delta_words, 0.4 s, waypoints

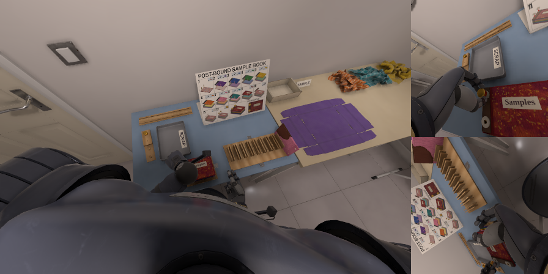R 110 610 130, -37 -3 93, 38 91 18, 16, tips 15 32 125, 24 62 125, 7 63 126, -9 40 66, -21 39 59. L -115 645 187, 0 100 0, 63 0 -78, 18, tips 15 -29 124, 23 -62 125, 6 -62 125, -10 -41 58, -21 -39 54. Base. Head 13 63. Camera 736, 0 89 45, 100 0 0

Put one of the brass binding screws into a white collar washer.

R right 0 close 1t500500500i500500500m500500500r500500500l500500500 L down 9 away 1 tipaway 0 close 15t500492498i500505499m500504498r500501500l500499500 B500500500
